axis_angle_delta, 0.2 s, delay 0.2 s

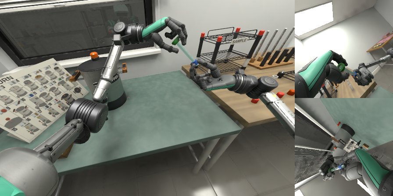R 619 -1 1015, 1 69 72, -4 72 -69, 8, tips 14 34 124, 25 59 125, 6 55 125, -10 43 56, -22 42 51. L 619 67 1080, 2 -78 -63, -2 63 -78, 19, tips 15 -29 124, 24 -63 126, 6 -63 125, -10 -40 66, -21 -39 60. Base. Head 20 24. Camera 208 31 1180, 71 31 -63, 33 -94 -9

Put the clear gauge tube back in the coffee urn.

right position: 0.0 0.0 0.0; gripper: 0.0; thumb: 0.4 1.6 -0.6; index: -0.3 -1.5 -0.6; middle: 0.0 -0.3 -0.1; ring: 0.0 0.0 0.0; little: 0.0 0.0 0.0
left position: 0.1 0.0 -0.1; gripper: 1.1; thumb: 0.0 -0.5 -0.1; index: -0.1 0.3 -0.1; middle: 0.0 0.2 -0.1; ring: 0.0 0.0 0.0; little: 0.0 0.0 -0.1
base: 0.0 0.0 0.0
head: -0.1 0.0
